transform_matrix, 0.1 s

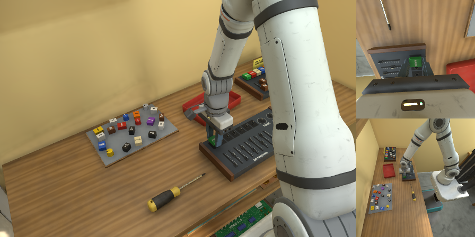R 469 -138 907, 0 0 -100, 100 -2 0, 31. Base. Camera 3 267 1541, 65 -38 -66, -55 -83 -6
matrix: 0.015 1.000 0.001 0.469 1.000 -0.015 0.003 -0.138 0.003 0.001 -1.000 0.907; gripper: 0.031
base: 0.000 0.000 0.000

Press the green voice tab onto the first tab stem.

matrix: 0.015 1.000 0.002 0.469 1.000 -0.015 0.002 -0.138 0.003 0.002 -1.000 0.903; gripper: 0.000
base: 0.000 0.000 0.001
